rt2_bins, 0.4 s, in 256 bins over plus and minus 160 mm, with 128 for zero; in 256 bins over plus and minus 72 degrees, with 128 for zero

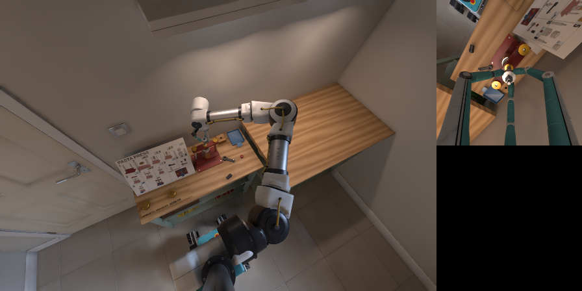R 580 -204 291, 1 0 -100, 99 10 1, 26, tips 0 -20 198, 17 6 198, -14 14 199. Camera 40 -38 1212, 44 -21 -87, -44 -90 0

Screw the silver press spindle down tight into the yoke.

0 128 128 128 128 128 128 209 128 113 132 148 131 133 118 151 134
